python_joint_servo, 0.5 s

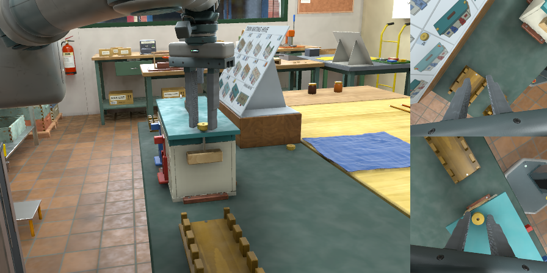R joints 108 72 -104 139 -84 87 -154, 397 -338 185, 0 1 -100, -65 76 1, 34. L joints 108 42 -109 109 -80 79 10, 575 215 187, 0 0 -100, -81 -59 0, 33. Torso joints 757. Base. Camera 131 -1086 393, 32 90 -29, 94 -35 -3
right.servo_j([1.884, 1.249, -1.818, 2.428, -1.466, 1.523, -2.680])
right.gripper.move(0.034)
left.servo_j([1.882, 0.729, -1.907, 1.908, -1.394, 1.374, 0.182])
left.gripper.move(0.033)
torso.move(0.757)
base.move(0.000, 0.000, 0.000)

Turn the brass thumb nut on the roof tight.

right.servo_j([1.899, 1.244, -1.835, 2.429, -1.468, 1.521, -2.892])
right.gripper.move(0.000)
left.servo_j([1.883, 0.729, -1.907, 1.908, -1.393, 1.375, 0.182])
